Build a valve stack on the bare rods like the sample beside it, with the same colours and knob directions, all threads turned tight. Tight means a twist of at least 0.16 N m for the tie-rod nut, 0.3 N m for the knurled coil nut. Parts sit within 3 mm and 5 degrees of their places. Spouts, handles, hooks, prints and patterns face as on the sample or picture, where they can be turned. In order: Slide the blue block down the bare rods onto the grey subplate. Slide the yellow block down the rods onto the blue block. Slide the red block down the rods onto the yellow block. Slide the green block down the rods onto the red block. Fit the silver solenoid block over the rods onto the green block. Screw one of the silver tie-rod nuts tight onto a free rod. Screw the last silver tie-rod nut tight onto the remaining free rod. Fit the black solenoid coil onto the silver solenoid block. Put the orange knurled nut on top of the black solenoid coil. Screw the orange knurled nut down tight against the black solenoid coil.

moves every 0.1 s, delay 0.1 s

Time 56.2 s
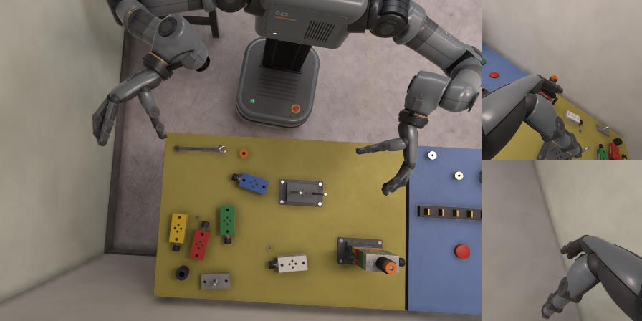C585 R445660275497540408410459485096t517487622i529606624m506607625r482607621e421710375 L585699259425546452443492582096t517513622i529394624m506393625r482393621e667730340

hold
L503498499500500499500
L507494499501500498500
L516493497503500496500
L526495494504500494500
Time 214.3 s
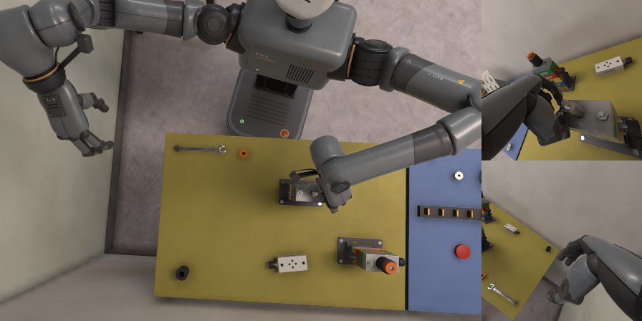C585 R429662280518598501506500400061t517508624i527585625m506586624r487540566e412686359 L563735244500600500444500583008t517471608i525437609m506456575r487460567e631661289

L500500501500488500500
L500500500500481500500
L499500500500477500500
L499500500500480500500
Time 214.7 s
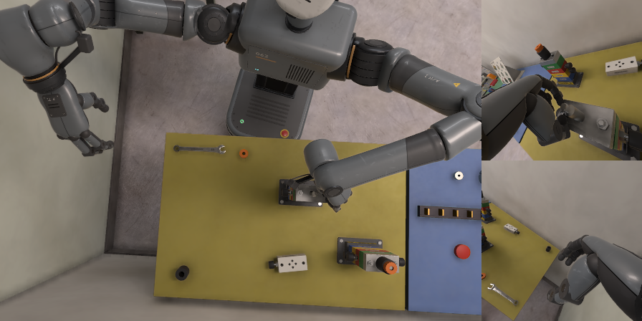C585 R429662280518598501506500400061t517508624i527585625m506586624r487540566e412686359 L563735244499600500428500569008t517471608i525437609m506456575r487460567e627659286

L500500501500486500500
L501500501500492500500
hold
hold
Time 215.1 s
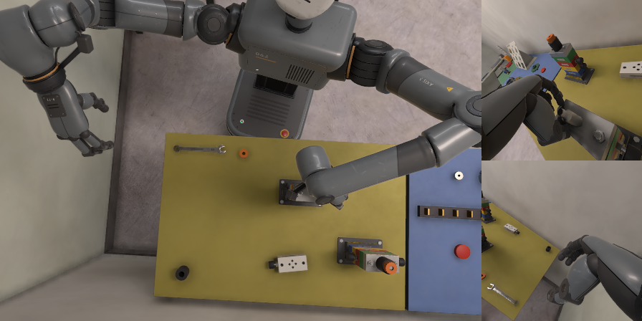C585 R429662280518598501506500400061t517508624i527585625m506586624r487540566e412686359 L563735244500600500416500555008t517471608i525437609m506456575r487460567e621658283

Lt501498500i500503500
Lt500496500i499505500
Lt500496500
Lt500497500i500501500
Lt500498500i500499500
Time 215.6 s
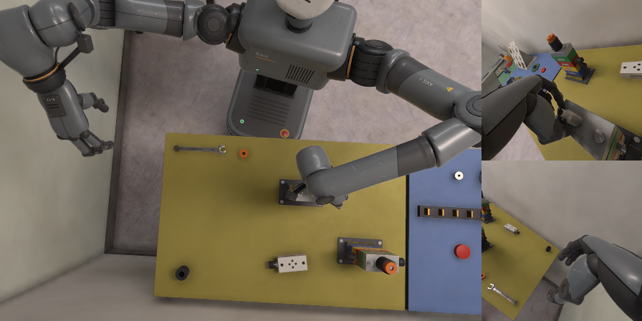C585 R429662280518598501506500400061t517508624i527585625m506586624r487540566e412686359 L563735244500600500416500555003t517468608i525440609m506456575r487460567e621658283

Lt501499498i500504498r500500499
Lm500500498r500500498
L500500500t500499499i499506498m500500497r500500497
hold
Lt500498500m500500498r500500498
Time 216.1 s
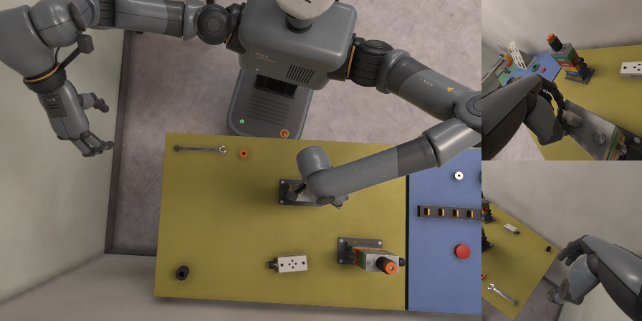C585 R429662280518598501506500400061t517508624i527585625m506586624r487540566e412686359 L563735244500600500416500555002t518467607i525441609m506456573r487460565e621658283

hold
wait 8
L499500500500505500500
L499500500500510500500
L500500500500515500500
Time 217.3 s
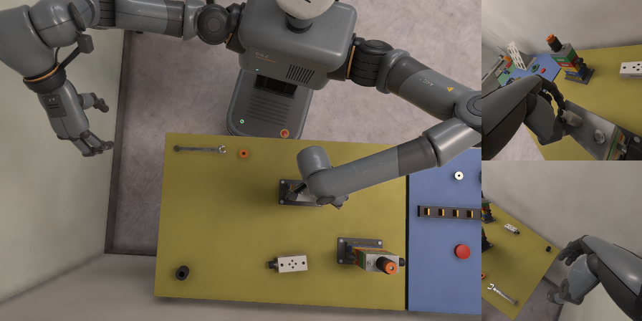C585 R429662280518598501506500400061t517508624i527585625m506586624r487540566e412686359 L563735244500600500418500557001t517467607i525441609m506456571r487460563e622658283

L500500501500518500500t500497499i500506497e514502510
L500500500500520500500t500495498i500507496m500500499
L500501500500520500500i499508496
L500501500500519500500t500494498r500500499
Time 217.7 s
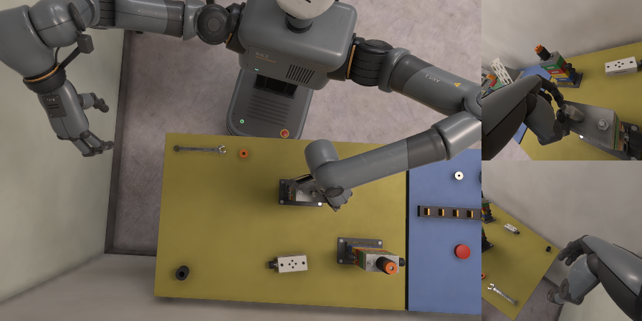C585 R429662280518598501506500400061t517508624i527585625m506586624r487540566e412686359 L563735244500600500435500576002t518467607i525441609m506456571r487460563e628660287

L500501500500519500500t500493498i499509495m500500499
L500501500500520500500
L500500500500520500500t500492497i499510494m500500499r500499499
L500500500500519500500
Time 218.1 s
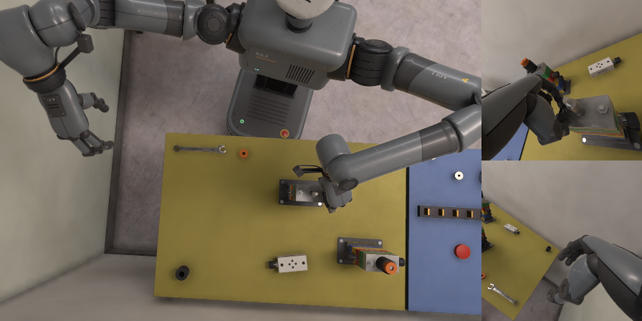C585 R429662280518598501506500400061t517508624i527585625m506586624r487540566e412686359 L563735244500600500460500591001t517467607i525442609m506456570r487460562e636665292

L501501500500519500500t501491496i499511494m500500499
L501501500499519500500
L501501500500518500500t501490496i499511493m500500499r500500499
L500501500500516500500
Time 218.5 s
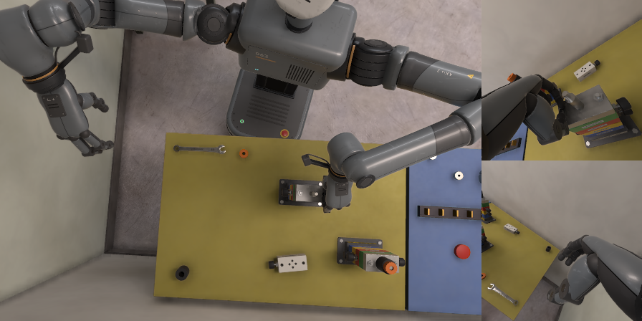C585 R429662280518598501506500400061t517508624i527585625m506586624r487540566e412686359 L563735243500600500487500599001t517466607i525442609m506456569r487459562e643671297

L500501500500512501500t501488495i499513492m500500499
L501501500500507501500
Lt502487494r500500499
Li499514491m500500499
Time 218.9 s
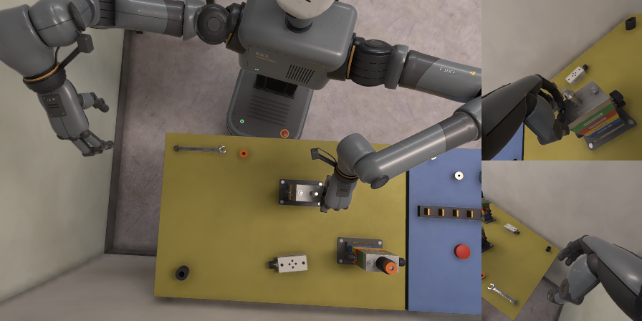C585 R429662280518598501506500400061t517508624i527585625m506586624r487540566e412686359 L563734243499600499505501600001t517467608i525442609m506456568r487459561e648675301

Lt502486493i499515490
hold
L500501500500504500500t502485493i499516490m500499499r500499499
L500501500500508500500t502484492i499516489
L500501500500511500500
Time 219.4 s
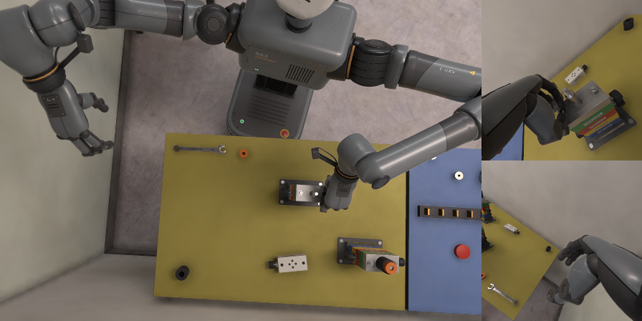C585 R429662280518598501506500400061t517508624i527585625m506586624r487540566e412686359 L563734243500600499508501600001t517467608i525442609m506456567r487458560e648676302

L500501500500514500500t502483491i499517488m500500499r500500499
L500501500500516500500
L500501500500517500500t502482490i498518487
L500501500500514500500
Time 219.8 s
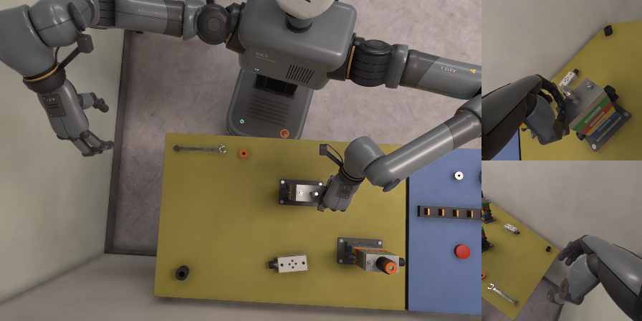C585 R429662280518598501506500400061t517508624i527585625m506586624r487540566e412686359 L563734243500600499527501596002t518467608i525442609m506455566r487458558e651680305

L500501500500510500500t502480489i499519486m500500499r500500499
hold
Lt502479488i498520485
hold
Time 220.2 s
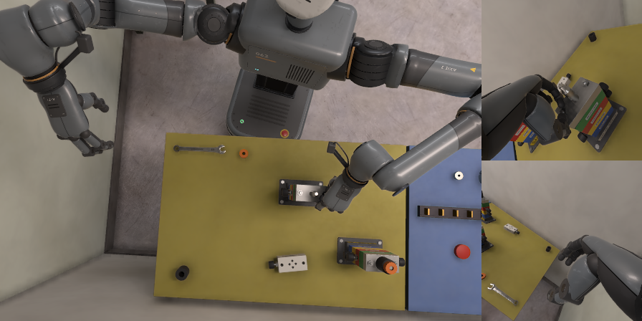C585 R429662280518598501506500400061t517508624i527585625m506586624r487540566e412686359 L563734243500600499541501591002t518467608i525442610m506455565r487458558e652682307

Lt502478487i498521484m500500499
Lt502483491i499517489
Lt500494498i499506497
Lt500501500i500499500m500500501
Lt500502500
Lt500503500i500498500
Lt500503500i500497500
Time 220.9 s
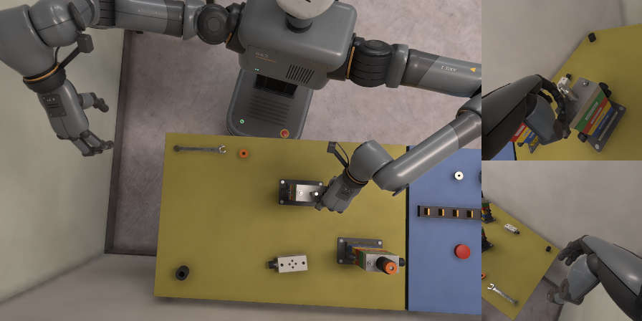C585 R429662280518598501506500400061t517508624i527585625m506586624r487540566e412686359 L563735243500600499541501591003t518468608i525441609m506455565r487458557e652682307

Lt500503500i500496500
Lt500501500m500501504r500501504
Lm500500506r500502506
Lm500500506r500502506
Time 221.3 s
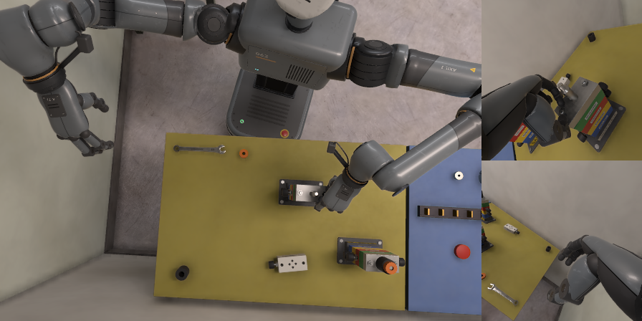C585 R429662280518598501506500400061t517508624i527585625m506586624r487540566e412686359 L563735243500600499541501591008t518471608i525437610m506456566r487458558e652682307

Lm500500505r500501505
Lm500500504
Lr500500502
hold
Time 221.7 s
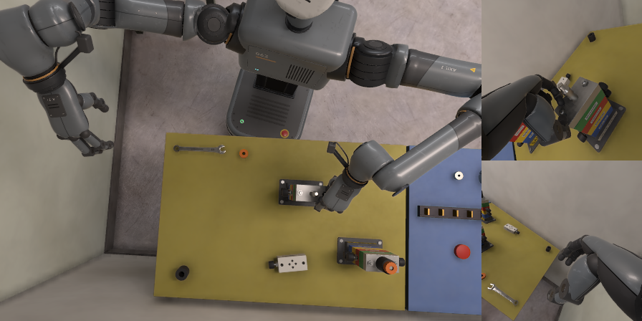C585 R429662280518598501506500400061t517508624i527585625m506586624r487540566e412686359 L563735243500600499541501591008t518471608i525437610m506456573r487460565e652682307

Lm500500501
L500499500
L500493500
L500486500
L500475500
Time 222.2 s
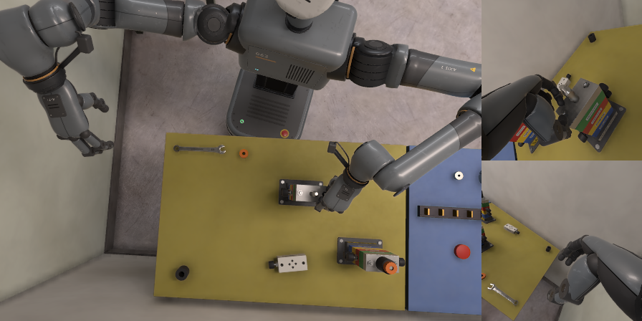C585 R429662280518598501506500400061t517508624i527585625m506586624r487540566e412686359 L563733243500600499541501591008t518471608i525437610m506456575r487460566e652682307

L500465501
L500462500
L500465500
L500473500
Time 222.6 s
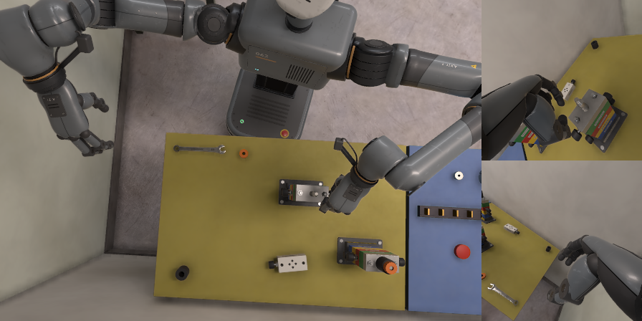C585 R429662280518598501506500400061t517508624i527585625m506586624r487540566e412686359 L563718243500600499541501591008t518471608i525437610m506456575r487460566e652681307

L500483500
L500493500
hold
hold
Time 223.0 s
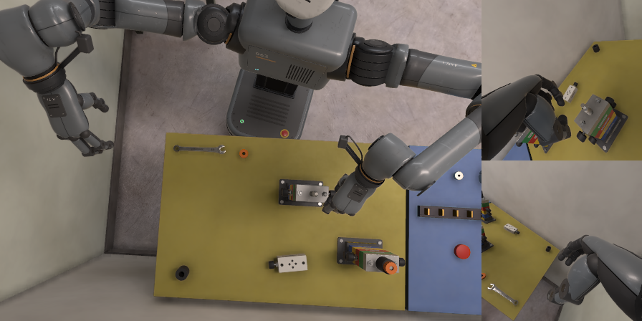C585 R429662280518598501506500400061t517508624i527585625m506586624r487540566e412686359 L563712243500600499541501591008t518471608i525437610m506456575r487460566e651679307

hold
hold
L501500500
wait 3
B502500495
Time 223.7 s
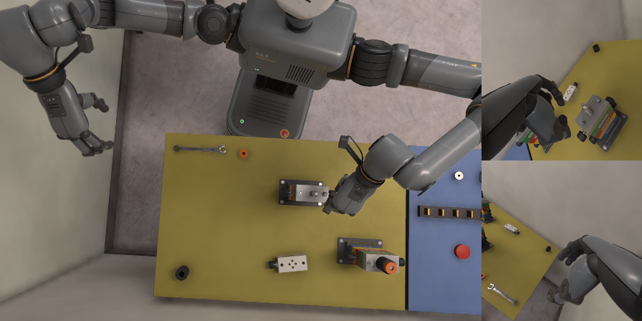C585 R429662280518598501506500400061t517508624i527585625m506586624r487540566e412686359 L563712243500600499541501591008t518471608i525437610m506456575r487460566e651679307

B508500482
R499500500 B517499465
L497501498 B524499452
R495503498 L496501497501501499500 B528499448
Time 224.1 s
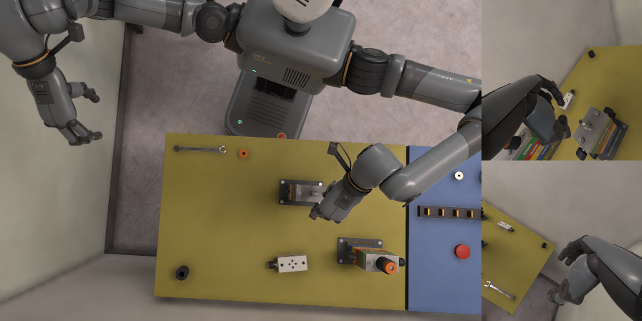C585 R421661287517599499497499400061t517508624i527585625m506586624r487540566e411686364 L552712237499600499549501587008t518471608i525437610m506456575r487460566e646679296

B529499447
L500500500 B527499448
B523500455
L501499502 B516500469
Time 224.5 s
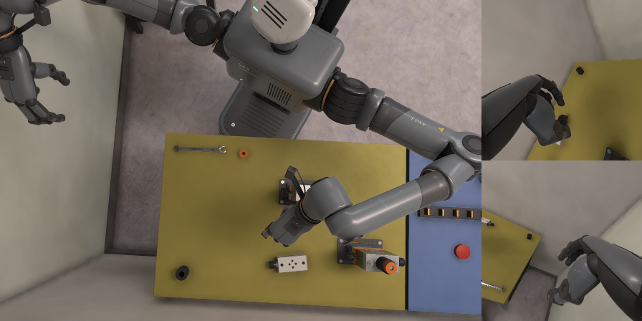C585 R402662297517598496478500402061t517508624i527585625m506586624r487540566e408686378 L521712224500600500565500576008t518471608i525437610m506456575r487460566e623679261

B508500485
R503498500 L503499501
hold
hold
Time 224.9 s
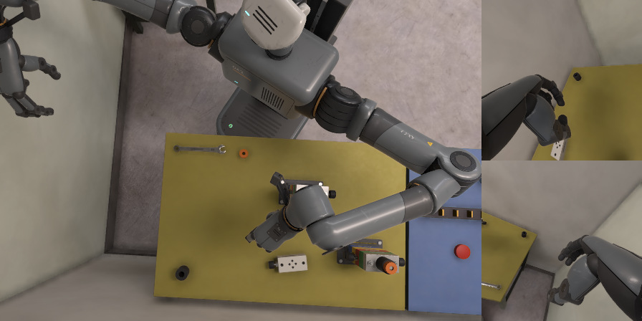C585 R400662298517598495476500403061t517508624i527585625m506586624r487540566e407686379 L517712223500600500567500574008t518471608i525437610m506456575r487460566e620679257

hold
L499501500
hold
R501500500 L501500500
